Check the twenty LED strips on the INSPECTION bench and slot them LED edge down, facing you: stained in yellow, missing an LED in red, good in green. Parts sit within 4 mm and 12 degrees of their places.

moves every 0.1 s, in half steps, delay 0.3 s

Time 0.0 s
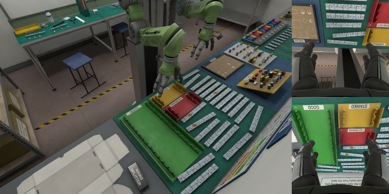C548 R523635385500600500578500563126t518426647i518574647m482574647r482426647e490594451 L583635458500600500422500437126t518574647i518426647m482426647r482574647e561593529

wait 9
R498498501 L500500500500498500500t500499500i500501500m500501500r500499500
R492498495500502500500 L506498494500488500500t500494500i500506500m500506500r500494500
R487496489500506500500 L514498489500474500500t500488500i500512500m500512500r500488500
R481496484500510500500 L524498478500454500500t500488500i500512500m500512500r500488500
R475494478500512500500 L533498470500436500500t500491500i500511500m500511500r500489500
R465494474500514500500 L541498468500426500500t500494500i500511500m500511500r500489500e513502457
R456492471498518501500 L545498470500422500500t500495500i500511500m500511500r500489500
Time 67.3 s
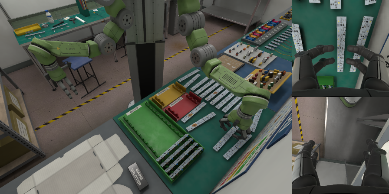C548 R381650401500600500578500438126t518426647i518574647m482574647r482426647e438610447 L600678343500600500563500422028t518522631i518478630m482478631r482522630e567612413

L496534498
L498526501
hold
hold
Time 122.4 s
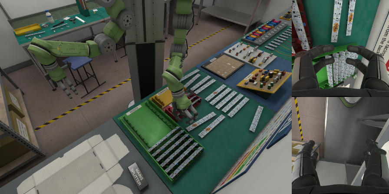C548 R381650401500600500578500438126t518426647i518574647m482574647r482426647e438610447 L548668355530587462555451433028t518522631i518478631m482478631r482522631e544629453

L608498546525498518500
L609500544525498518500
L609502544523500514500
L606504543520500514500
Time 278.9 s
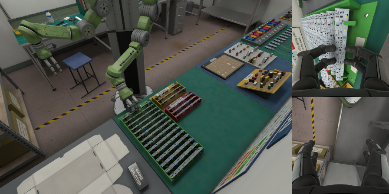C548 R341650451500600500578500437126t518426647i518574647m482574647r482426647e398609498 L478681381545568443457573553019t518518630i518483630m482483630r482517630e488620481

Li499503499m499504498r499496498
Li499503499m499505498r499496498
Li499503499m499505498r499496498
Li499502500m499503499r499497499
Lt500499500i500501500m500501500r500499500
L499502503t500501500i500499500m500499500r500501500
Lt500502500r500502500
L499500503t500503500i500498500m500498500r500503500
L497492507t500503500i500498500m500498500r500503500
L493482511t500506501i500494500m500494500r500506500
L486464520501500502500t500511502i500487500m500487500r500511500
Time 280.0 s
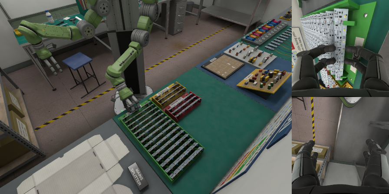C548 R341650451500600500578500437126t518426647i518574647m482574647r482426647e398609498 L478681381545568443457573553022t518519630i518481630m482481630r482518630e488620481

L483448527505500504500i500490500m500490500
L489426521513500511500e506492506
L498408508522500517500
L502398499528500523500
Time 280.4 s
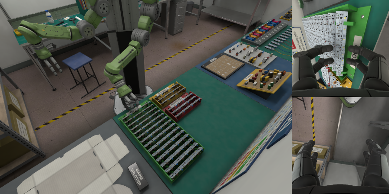C548 R340650451500600500578500437126t518426647i518574647m482574647r482426647e398609498 L475676384545569444456572554038t518527631i518473630m482473630r482525630e488620483

L502400496530500522500t500500499r500501500
L502412496527498521500
L503424498522498517500
L504444500517500513500
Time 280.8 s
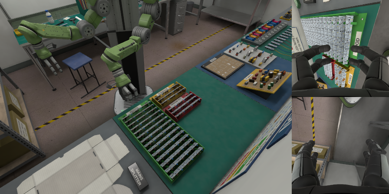C548 R340650452500600500578500437126t518426647i518574647m482574647r482426647e398609498 L474661386537580453450560562046t518531631i518469630m482469630r482530630e489616482

L503462501510500508500
L503482501
hold
L503498501
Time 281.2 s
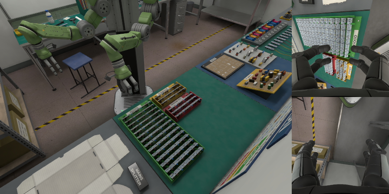C548 R340650451500600500578500437126t518426647i518574647m482574647r482426647e398609498 L474645386526591468443541571046t518531631i518469630m482469630r482530630e489607475

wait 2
L501498502501500502500
hold
L502498503500500500500
hold
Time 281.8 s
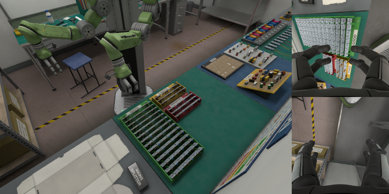C548 R340650451500600500578500437126t518426647i518574647m482574647r482426647e398609498 L474644385525591468443540571046t518531631i518469630m482469630r482530630e489606474

hold
hold
hold
hold
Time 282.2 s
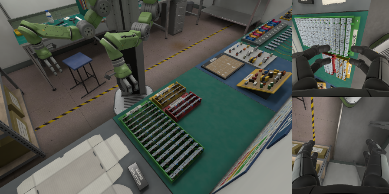C548 R341650451500600500578500437126t518426647i518574647m482574647r482426647e398609498 L474644386525592469443540571046t518531631i518469630m482469630r482530630e489606474

hold
hold
hold
hold
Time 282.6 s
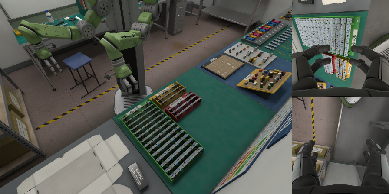C548 R340650451500600500578500437126t518426647i518574647m482574647r482426647e398609498 L474644386525592469443540571046t518531631i518469630m482469630r482530630e489606474

hold
hold
hold
hold
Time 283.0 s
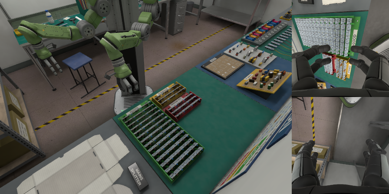C548 R340650451500600500578500437126t518426647i518574647m482574647r482426647e398609498 L474644386525592469443540571046t518531631i518469630m482469630r482530630e489606474

done
